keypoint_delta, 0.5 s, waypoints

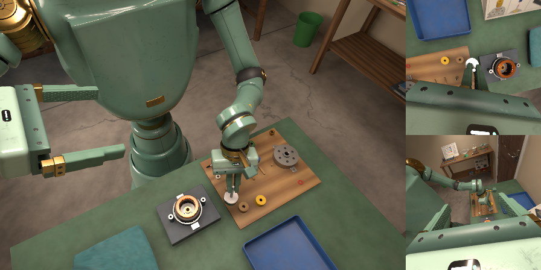R -146 285 225, 79 41 46, 49 3 -87, 110. L 84 642 276, 4 94 -34, -100 2 -7, 7. Base. Camera 820, 0 82 57, 100 0 0

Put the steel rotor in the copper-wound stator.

R500500500 L375484496500499501486500497
